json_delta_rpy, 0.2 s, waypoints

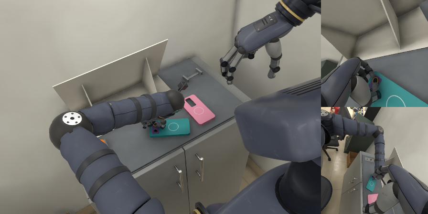R 306 -80 368, 0 -1 -100, 37 93 -1, 77, tips 15 1 124, 24 93 125, 6 93 126, -10 40 66, -22 39 59. L 549 113 18, 0 0 -100, -79 -62 0, 6, tips 17 -32 106, 18 -60 108, 6 -44 63, -10 -43 56, -22 -42 51. Base. Camera -39 222 739, 67 -16 -72, -35 -93 -12

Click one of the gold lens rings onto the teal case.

{"right": {"position": {"x": 1.7, "y": -0.1, "z": 0.5}, "rotation": {"roll": -0.5, "pitch": -0.1, "yaw": 0.0}, "grip": 0.80, "thumb": {"thumb_x": 0.1, "thumb_y": 0.5, "thumb_z": 0.0}, "index": {"index_x": -0.1, "index_y": -0.5, "index_z": -0.1}, "middle": {"middle_x": -0.1, "middle_y": -0.6, "middle_z": 0.0}, "ring": {"ring_x": 0.0, "ring_y": 0.1, "ring_z": -0.8}, "little": {"little_x": 0.2, "little_y": 0.0, "little_z": 0.0}}, "left": {"position": {"x": 0.0, "y": 0.0, "z": 2.3}, "rotation": {"roll": 0.0, "pitch": 0.5, "yaw": 0.0}, "grip": 0.07, "thumb": {"thumb_x": 0.0, "thumb_y": 2.0, "thumb_z": 0.0}, "index": {"index_x": 0.0, "index_y": -1.5, "index_z": 0.0}, "middle": {"middle_x": 0.0, "middle_y": -0.2, "middle_z": 0.3}, "ring": {"ring_x": -0.1, "ring_y": 0.1, "ring_z": 0.5}, "little": {"little_x": 0.7, "little_y": 1.1, "little_z": 1.3}}, "base": {"forward": -0.3, "left": 0.0, "turn_left": 0.0}}
